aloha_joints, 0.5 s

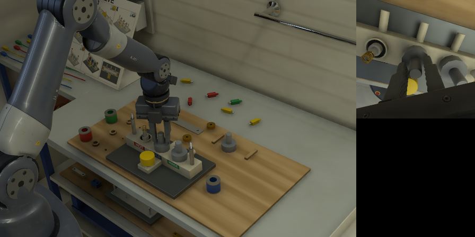R joints -12 46 87 0 46 150, 516 96 855, 0 0 -100, 66 -75 0, 26. Torso joints 500. Base. Camera -160 -925 1768, 48 66 -57, 78 -62 -7
[-0.204, 0.799, 1.527, 0.006, 0.810, 2.624, 0.24, 0.500, 0.000, 0.000, 0.000]

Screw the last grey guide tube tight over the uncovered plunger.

[-0.198, 0.750, 1.506, 0.001, 0.881, 2.577, 0.24, 0.500, 0.000, 0.000, 0.000]
